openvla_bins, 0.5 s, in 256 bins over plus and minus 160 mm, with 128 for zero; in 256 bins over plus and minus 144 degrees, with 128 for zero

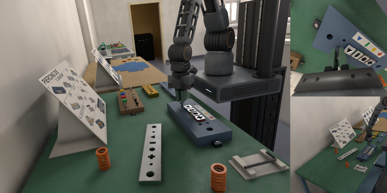R 154 7 787, 10 93 34, 83 11 -55, 9. Base. Camera 371, -11 -93 -34

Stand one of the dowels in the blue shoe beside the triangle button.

130 140 133 128 128 128 0 128 128 128
